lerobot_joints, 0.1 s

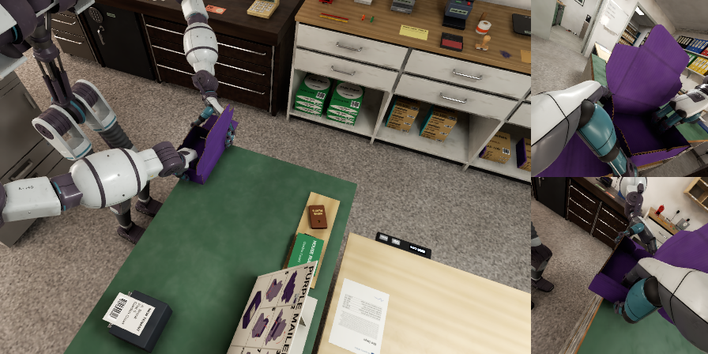R joints 80 52 -98 110 91 -44 -39, 511 -105 868, -1 -6 -100, -1 100 -6, 5, tips 22 52 150, 31 78 156, 5 76 151. L joints 46 63 -81 114 110 7 16, 501 95 876, -3 -89 -45, -100 3 2, 119, tips 20 18 148, 29 -141 146, 6 -137 152. Torso joints 553. Base. Camera 1019 -703 1879, -19 56 -81, 93 36 3
{"right_j1.pos": 79.6, "right_j2.pos": 51.6, "right_j3.pos": -98.4, "right_j4.pos": 110.4, "right_j5.pos": 90.6, "right_j6.pos": -43.6, "right_j7.pos": -39.2, "right_grip.pos": 4, "right_thumb_x.pos": 22.1, "right_thumb_y.pos": 52.2, "right_thumb_z.pos": 150.1, "right_index_x.pos": 30.8, "right_index_y.pos": 78.4, "right_index_z.pos": 155.8, "right_middle_x.pos": 5.4, "right_middle_y.pos": 76.5, "right_middle_z.pos": 151.4, "left_j1.pos": 46.0, "left_j2.pos": 63.2, "left_j3.pos": -81.3, "left_j4.pos": 114.1, "left_j5.pos": 110.0, "left_j6.pos": 7.3, "left_j7.pos": 15.8, "left_grip.pos": 100, "left_thumb_x.pos": 20.5, "left_thumb_y.pos": 18.4, "left_thumb_z.pos": 147.9, "left_index_x.pos": 29.3, "left_index_y.pos": -140.7, "left_index_z.pos": 145.6, "left_middle_x.pos": 5.9, "left_middle_y.pos": -136.5, "left_middle_z.pos": 152.2, "t1.pos": 553.0, "forward.pos": 0.0, "left.pos": 0.0, "turn_left.pos": 0.0}

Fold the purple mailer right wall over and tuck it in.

{"right_j1.pos": 79.6, "right_j2.pos": 51.3, "right_j3.pos": -98.4, "right_j4.pos": 110.5, "right_j5.pos": 90.1, "right_j6.pos": -43.3, "right_j7.pos": -38.5, "right_grip.pos": 0, "right_thumb_x.pos": 21.1, "right_thumb_y.pos": 44.2, "right_thumb_z.pos": 153.1, "right_index_x.pos": 29.8, "right_index_y.pos": 73.3, "right_index_z.pos": 154.8, "right_middle_x.pos": 5.4, "right_middle_y.pos": 81.5, "right_middle_z.pos": 154.4, "left_j1.pos": 47.0, "left_j2.pos": 63.0, "left_j3.pos": -82.6, "left_j4.pos": 114.0, "left_j5.pos": 111.4, "left_j6.pos": 7.6, "left_j7.pos": 14.9, "left_grip.pos": 100, "left_thumb_x.pos": 19.2, "left_thumb_y.pos": 5.2, "left_thumb_z.pos": 151.2, "left_index_x.pos": 29.9, "left_index_y.pos": -135.5, "left_index_z.pos": 147.9, "left_middle_x.pos": 5.2, "left_middle_y.pos": -117.8, "left_middle_z.pos": 154.6, "t1.pos": 553.0, "forward.pos": 0.2, "left.pos": 0.1, "turn_left.pos": 0.0}
